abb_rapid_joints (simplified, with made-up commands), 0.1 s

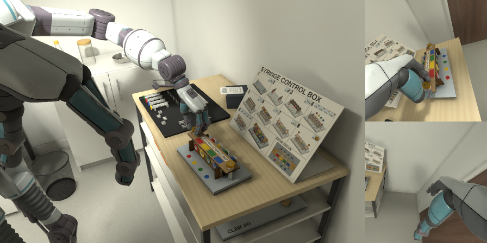R joints 76 68 -35 119 -109 96 -139, 591 -364 534, 0 0 -100, 100 0 0, 119, tips 21 -14 152, 30 130 154, 6 130 155. L joints 61 67 -72 104 67 -40 9, 638 324 103, -2 -1 -100, -85 52 1, 23, tips 21 -36 153, 35 -79 154, 9 -81 154. Torso joints 557. Base. Camera 769 -581 729, -16 82 -54, 99 15 -7
T_ROB_R: MoveAbsJ [75.6,67.7,-35.3,119.5,-109.0,95.7,-139.5], v10, fine, tool0;
T_ROB_R: g_MoveTo 119.0;
T_ROB_R: Set_thumb [21.3,-13.6,151.9];
T_ROB_R: Set_index [30.0,129.6,153.6];
T_ROB_R: Set_middle [5.7,130.3,154.5];
T_ROB_L: MoveAbsJ [61.3,66.5,-72.4,104.0,67.1,-40.0,8.7], v10, fine, tool0;
T_ROB_L: g_MoveTo 23.3;
T_ROB_L: Set_thumb [21.3,-36.2,152.6];
T_ROB_L: Set_index [34.6,-79.2,154.3];
T_ROB_L: Set_middle [8.9,-80.6,153.9];
Set_torso [556.9];
Set_base [0.0,0.0,0.0];

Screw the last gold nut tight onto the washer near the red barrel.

T_ROB_R: MoveAbsJ [75.7,67.6,-35.2,119.5,-109.0,95.8,-139.5], v10, fine, tool0;
T_ROB_L: MoveAbsJ [54.3,65.6,-64.7,108.2,48.8,-46.7,33.4], v400, fine, tool0;
T_ROB_L: g_MoveTo 23.0;
T_ROB_L: Set_thumb [21.8,-36.2,152.8];
T_ROB_L: Set_index [34.5,-79.0,154.2];
T_ROB_L: Set_middle [8.9,-80.3,153.8];
